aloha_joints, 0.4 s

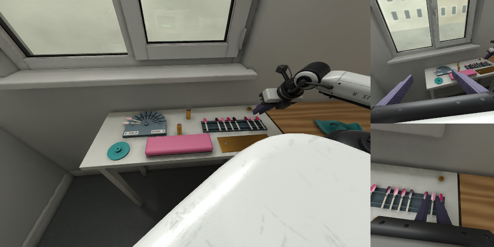R joints 87 128 -90 120 -104 63 33, 268 -626 85, 37 -27 -89, -60 -80 -1, 20. L joints 25 52 48 144 -71 94 17, 327 237 367, 70 -64 -32, -67 -74 2, 128. Torso joints 277. Base. Head -40 45. Camera 133 -52 469, 55 -45 -71, -64 -77 0
[0.437, 0.910, 0.839, 2.508, -1.233, 1.638, 0.292, 1.00, 1.510, 2.228, -1.572, 2.102, -1.816, 1.094, 0.582, 0.16, 0.277, 0.000, 0.000, 0.000, -0.691, 0.783]

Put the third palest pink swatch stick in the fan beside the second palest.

[0.434, 0.906, 0.841, 2.510, -1.235, 1.640, 0.291, 1.00, 1.530, 2.225, -1.691, 2.084, -1.891, 1.014, 0.594, 0.16, 0.278, 0.000, 0.000, 0.000, -0.689, 0.782]
